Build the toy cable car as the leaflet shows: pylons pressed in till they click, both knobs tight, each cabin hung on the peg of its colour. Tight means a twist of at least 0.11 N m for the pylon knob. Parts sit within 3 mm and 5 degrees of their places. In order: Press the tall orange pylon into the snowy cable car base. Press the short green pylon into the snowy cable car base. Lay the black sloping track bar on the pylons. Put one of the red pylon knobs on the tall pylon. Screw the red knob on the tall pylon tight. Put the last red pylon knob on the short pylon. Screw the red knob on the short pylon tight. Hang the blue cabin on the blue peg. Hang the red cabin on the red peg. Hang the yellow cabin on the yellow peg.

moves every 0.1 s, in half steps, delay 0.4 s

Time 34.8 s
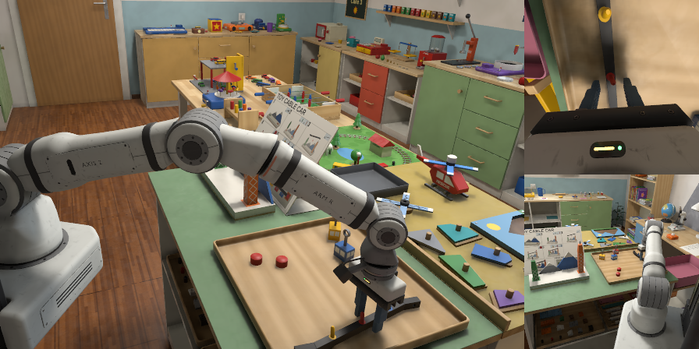C526 R562666417500600500447501585041e477571429

R500500500500500500460
hold
hold
hold
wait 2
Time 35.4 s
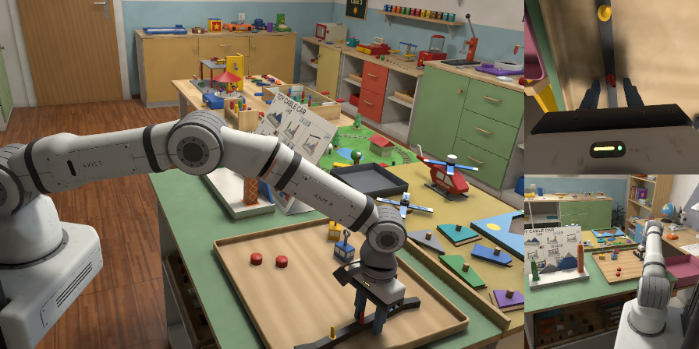C526 R562666417501600500447501585036e477571429

hold
hold
R500496500
R498478501
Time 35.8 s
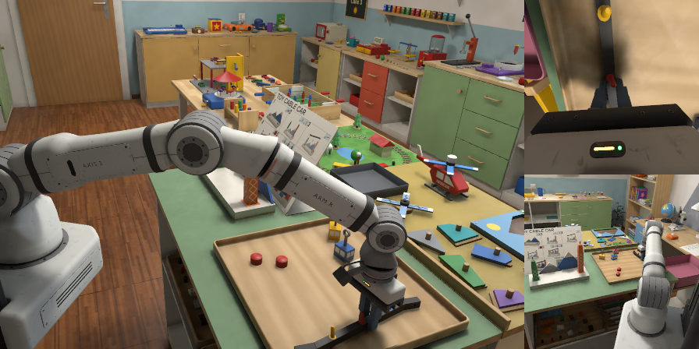C526 R562666417501600500447501585015e477571429

R497454507
R483428528
R467416554498500501500
R454408575495494503500
R447412582490484507500
R444416584482466512500
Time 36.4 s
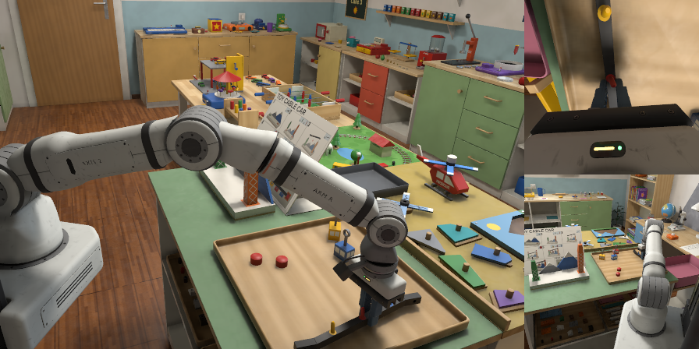C526 R562660418501600500447501585015e474564430

R441416584474448518500
R441416584469438521500
R441418584464436522500
R442418583464434522500
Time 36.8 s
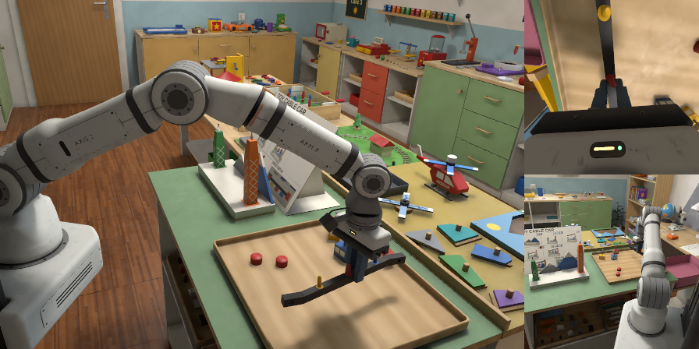C526 R552642433499600494440504580015e466545441

R445420583462432523500
R449424581462430523500
R450428580461432524500
R452432579461432524500
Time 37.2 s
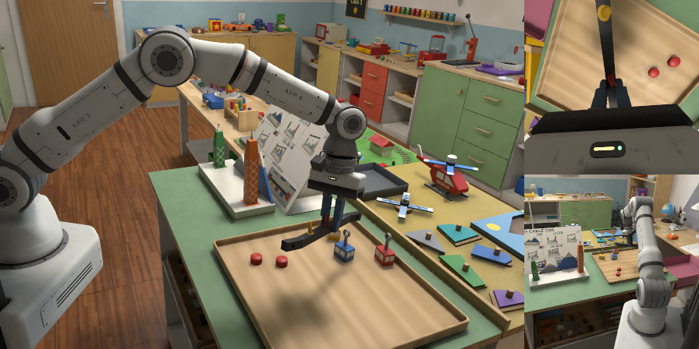C526 R540624451492595469411507545015e457535457

R455436579461434524500
R455438579461434521500
R456442578460434520500
R459446579459434521500
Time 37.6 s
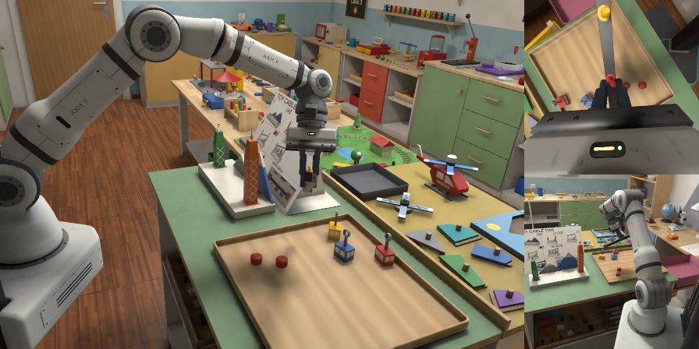C526 R529608469500582442400496495015e446529471

R462450579456436520500
R464456578455436519500
R462460579455436516500
R462466579454438514500
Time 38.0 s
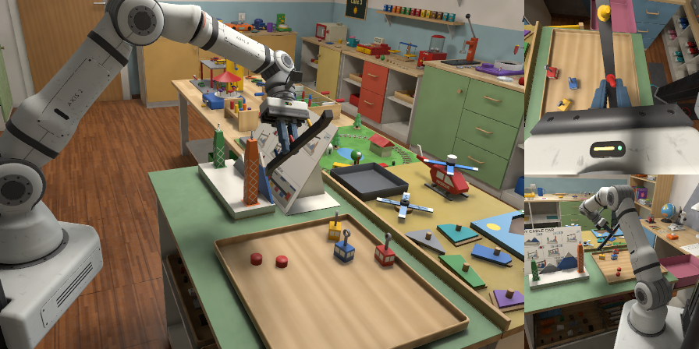C526 R520595486522564426416473452015e434524481

R465472580453438513500
R466478581452438511500
R466482581451438509500
R466490581450438508500
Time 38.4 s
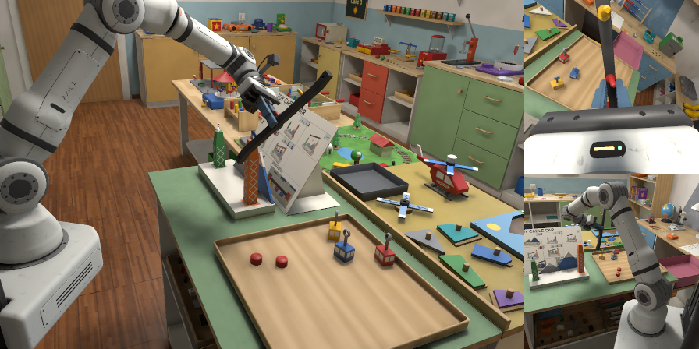C526 R512586503551543425451444434015e423520487

R466496581450438505500
R466504581451438502500
R465512580450438498500
R466522579451438495500
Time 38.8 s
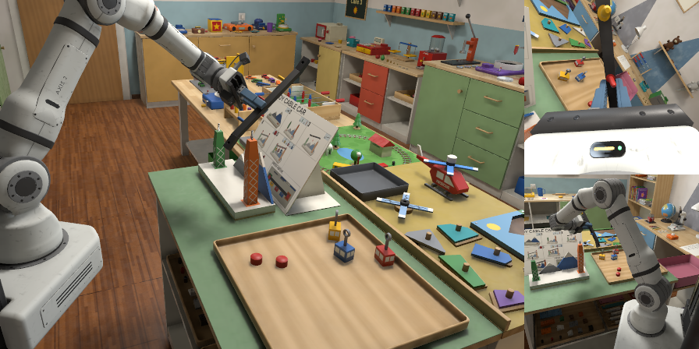C526 R505582521579524443485418445015e413517490

R466532579451438492500
R467542573452438489500
R468552570452438487500
R471560561457442483500
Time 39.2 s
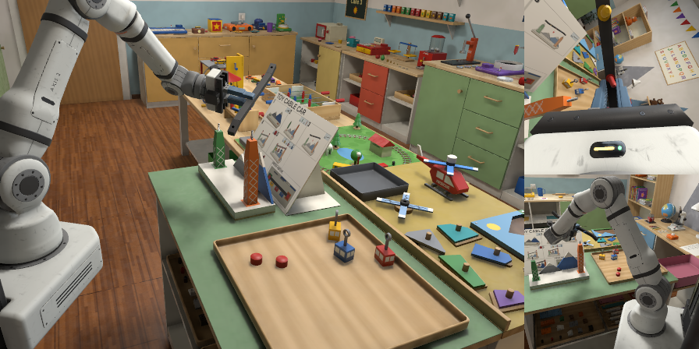C526 R498584538597510478505403478015e407515490

R476564550465448485500
R485556532479466490500
R495544513489486495500
R499528503497496499500
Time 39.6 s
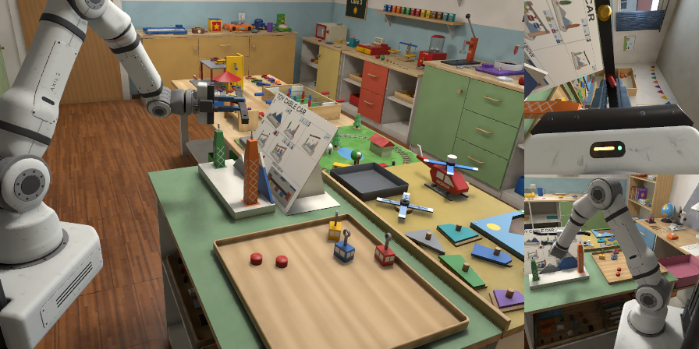C526 R490593554598501521498401515015e408517493

R502516499
hold
R500502500
hold
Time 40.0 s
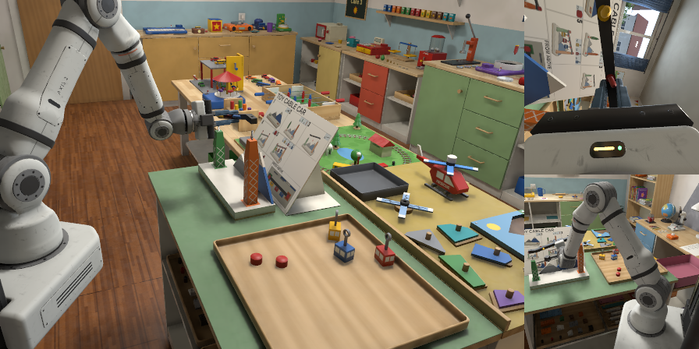C526 R487604560591500541488405528015e412522498

hold
hold
R500504500502500499500
R500508500
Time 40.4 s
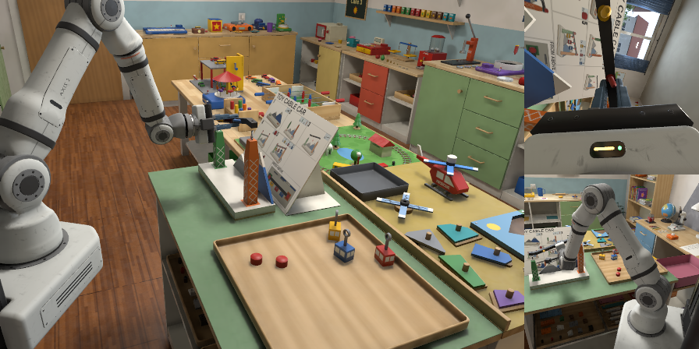C526 R488606560591501541488404527015e413522498

R501510502
R501510502
R500510500
R500510500
R500510500
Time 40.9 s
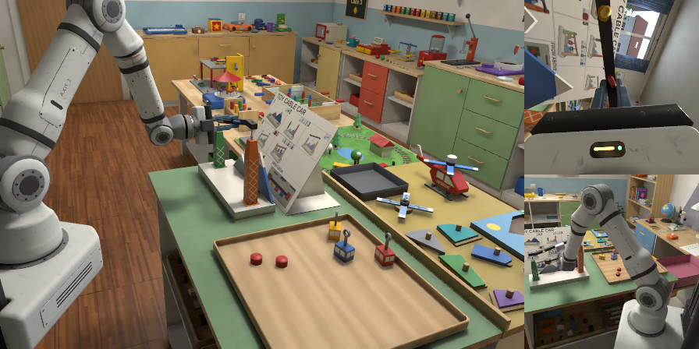C526 R488607560591500541488404527015e413524499

R500510500
R500512500
R500514500
R500514500
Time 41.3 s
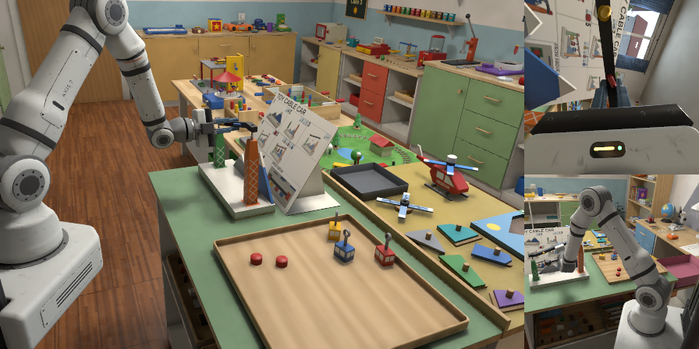C526 R488609560591500541488404526015e414525501

R500510500499500498500
R500510500
R500512500
R500510500
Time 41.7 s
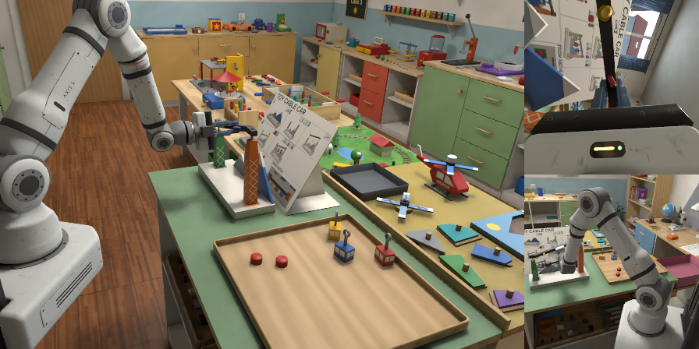C526 R488612560591500541488404527015e415527502

R500510500
R500508500
hold
hold
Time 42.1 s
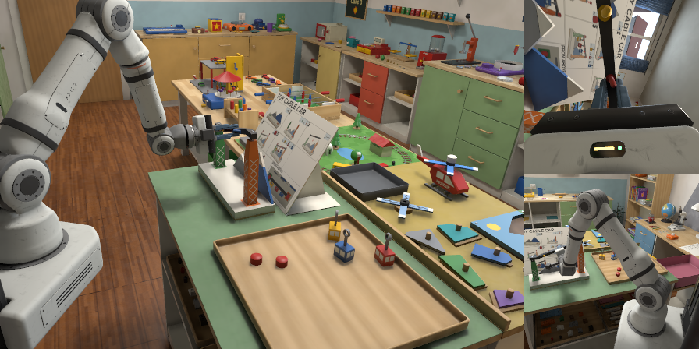C526 R488614560591499541487404527015e416529504

R500500500500500500534
hold
hold
hold
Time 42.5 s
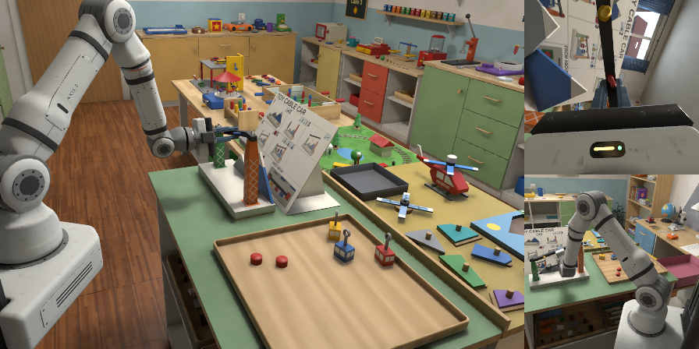C526 R488615560591499541487405527015e416530505

hold
hold
hold
R488500493
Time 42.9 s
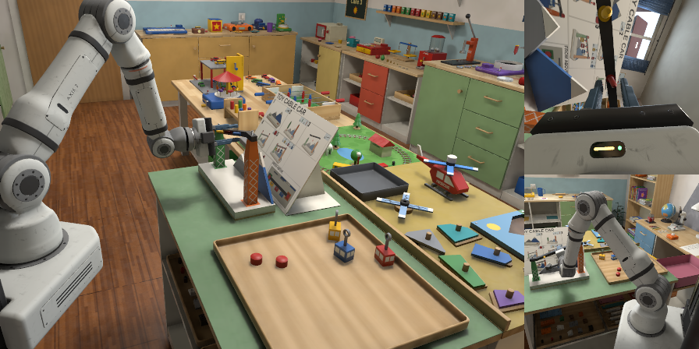C526 R488616560591499541487405527040e416530505

R470500484
R450494469496506501500
R440484454488518501500
R454472439478534503500
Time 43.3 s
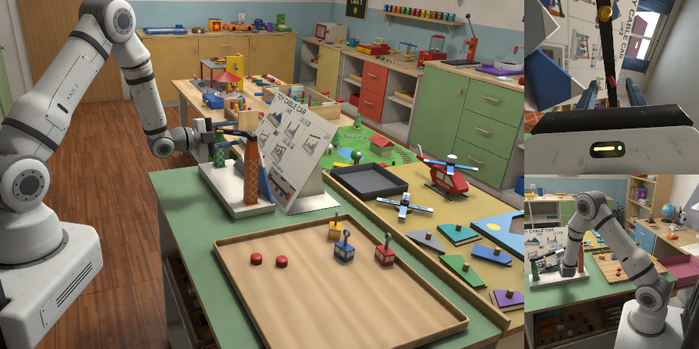C526 R487616559591499541487405527049e416529505

R485462428466552506500
R511462420459562514500
R523470417458562524500
R531482411459562533500
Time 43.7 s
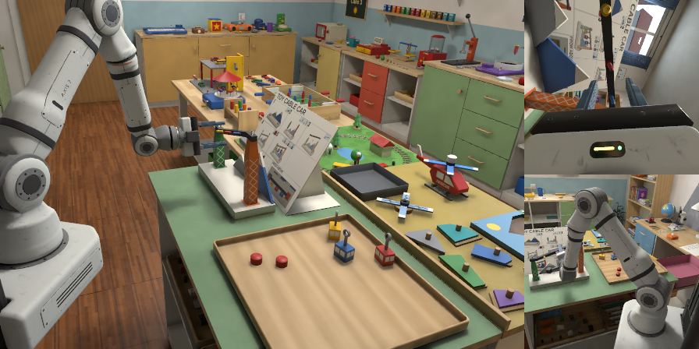C526 R476612551596503529492407536049e407524502

R538492406462560540500
R541504407467556547500
R543514403474552554500
R546528401483548560500
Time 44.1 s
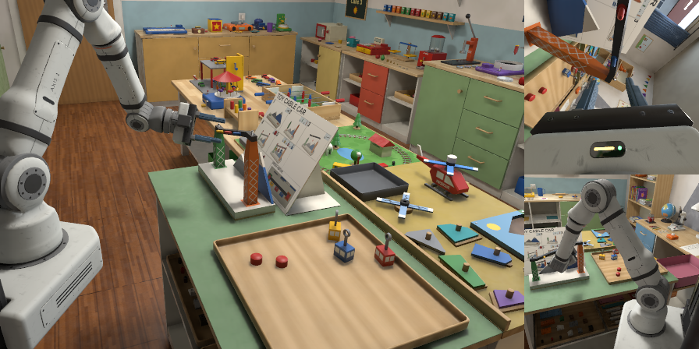C526 R480606533597520483526423559049e403517495

R549540401492544563500
R553552404503538565500
R554560405515532565500
R554566408524526561500
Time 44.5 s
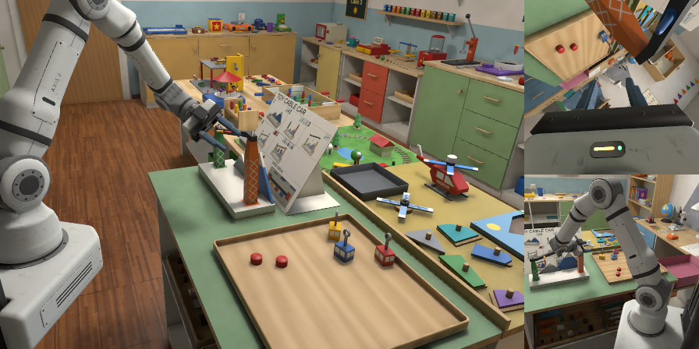C526 R489609512570545444572454552049e412516490

R554572415534520554500
R555576421542514544500
R555578424548510535500
R554582427555506523500
